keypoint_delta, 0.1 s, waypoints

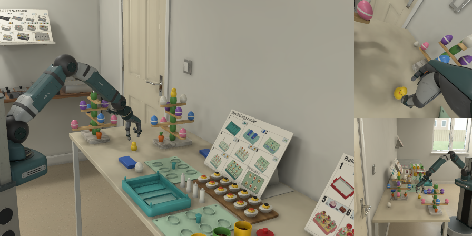R -211 668 1993, 0 100 0, 66 0 75, 31, tips 15 15 124, 15 78 125, 7 44 74. Base. Camera 745, 1 27 96, 100 -3 0

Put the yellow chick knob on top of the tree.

R501512499503500504497500497t501500500i500501500m500500500 B500500500
